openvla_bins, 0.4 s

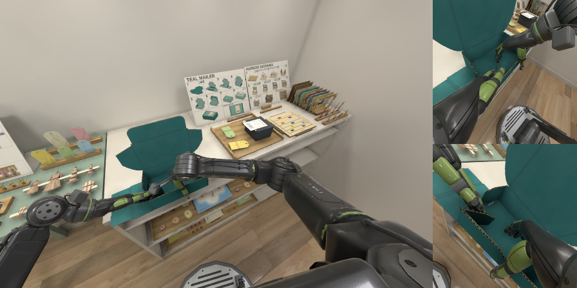R -147 181 595, 9 79 61, -65 -42 63, 89, tips 15 -5 124, 22 99 125, 4 99 125, -13 100 121, -28 99 105. L -248 250 473, 64 74 20, -22 43 -87, 28, tips 55 -104 74, 26 -144 96, 4 -150 106, -17 -140 103, -40 -122 86. Base. Camera 1403, 0 -73 -68

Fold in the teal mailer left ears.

128 128 128 128 128 128 253 128 128 128 128 128 128 128 128 128 128 128 128 128 128 128 146 128 128 128 128 128 75 128 128 128 129 128 129 128 126 127 127 125 125 128 128 128 128 128 128
